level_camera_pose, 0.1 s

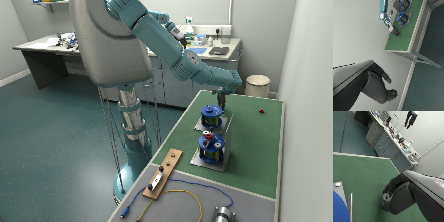R 240 630 1008, 0 100 0, -2 0 100, 16, tips 15 28 124, 24 59 126, 6 60 125. L 69 446 1499, 24 94 24, -70 0 72, 11, tips 16 -28 124, 16 -65 125, 6 -43 74. Base. Camera 656, -5 53 84, 100 9 0
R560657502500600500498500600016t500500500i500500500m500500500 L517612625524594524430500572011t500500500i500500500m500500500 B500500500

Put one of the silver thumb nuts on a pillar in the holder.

R560654502500600500484500599001t501511497i499494498m499494497 Li500501500m500500499
